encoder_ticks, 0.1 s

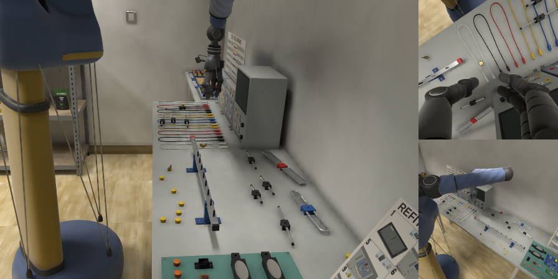R joints 109 72 -127 126 -71 -6 119, 530 -454 251, -1 1 -100, 92 40 -1, 39, tips 0 -31 177, 15 30 178, -15 30 178. Torso joints 903. Base. Camera -605 -1659 676, 64 68 -37, 74 -67 6
3284,2863,606,3485,1235,1982,3397,39,0,-31,177,15,30,178,-15,30,178,903,0,0,2048

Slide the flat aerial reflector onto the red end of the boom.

3271,2923,606,3457,1229,1965,3381,39,0,-32,177,15,30,178,-15,30,178,903,0,0,2048
